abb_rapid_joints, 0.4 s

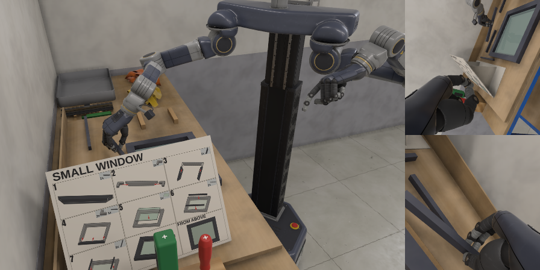R joints 50 73 -84 81 36 -78 53, 599 -346 112, -7 -16 -98, 91 -41 1, 6, tips 15 37 124, 23 58 125, 5 58 125, -10 42 56, -22 41 51. L joints 95 87 -57 115 114 -72 -45, 400 302 331, 42 8 -90, -47 87 -14, 0, tips 33 -78 95, 29 -110 121, 6 -40 64, -10 -38 58, -22 -37 54. Torso joints 624. Base. Camera 1279 430 749, -73 -45 -51, -52 85 -1
T_ROB_R: MoveAbsJ [50.0,73.1,-83.5,80.8,36.5,-78.2,52.8], vmax, fine, tool0;
T_ROB_R: g_MoveTo 6.0;
T_ROB_R: Set_thumb [15.0,36.9,124.2];
T_ROB_R: Set_index [23.4,57.9,125.5];
T_ROB_R: Set_middle [5.5,57.8,125.4];
T_ROB_R: Set_ring [-9.7,41.9,56.1];
T_ROB_R: Set_little [-21.8,41.5,50.9];
T_ROB_L: MoveAbsJ [95.0,86.5,-56.7,114.7,113.7,-72.4,-44.8], vmax, fine, tool0;
T_ROB_L: g_MoveTo 0.0;
T_ROB_L: Set_thumb [32.9,-78.1,94.7];
T_ROB_L: Set_index [29.0,-109.7,121.1];
T_ROB_L: Set_middle [5.6,-40.0,63.8];
T_ROB_L: Set_ring [-9.8,-37.6,58.4];
T_ROB_L: Set_little [-22.0,-37.2,54.1];
Set_torso [624.0];
Set_base [0.0,0.0,0.0];

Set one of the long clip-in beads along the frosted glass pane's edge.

T_ROB_R: MoveAbsJ [43.0,68.8,-86.5,91.3,30.7,-91.0,69.0], vmax, fine, tool0;
T_ROB_R: g_MoveTo 0.0;
T_ROB_R: Set_thumb [17.7,59.0,115.1];
T_ROB_R: Set_index [22.0,46.3,121.6];
T_ROB_R: Set_middle [5.2,46.1,119.6];
T_ROB_R: Set_ring [-9.8,42.8,55.7];
T_ROB_R: Set_little [-21.3,41.0,51.2];
T_ROB_L: MoveAbsJ [94.9,86.6,-56.6,114.7,113.7,-72.4,-44.8], vmax, fine, tool0;
T_ROB_L: Set_thumb [33.2,-78.3,94.9];
T_ROB_L: Set_index [29.0,-110.2,121.1];
T_ROB_L: Set_middle [5.6,-39.8,64.4];
T_ROB_L: Set_ring [-9.9,-37.6,58.2];
T_ROB_L: Set_little [-21.8,-37.3,54.1];
